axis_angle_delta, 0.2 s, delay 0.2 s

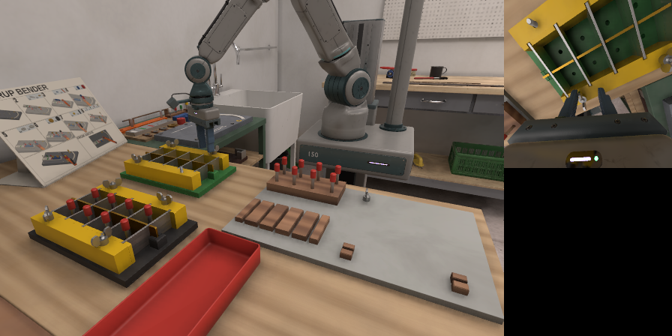R 371 -346 84, -1 0 -100, -41 -91 1, 38. Base. Camera 1043 167 371, -81 -43 -40, -46 89 -3

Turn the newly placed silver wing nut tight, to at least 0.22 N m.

position: -0.9 1.9 -1.1; rotation: -0.38 -0.90 0.23 0.4
base: 0.0 0.0 0.0
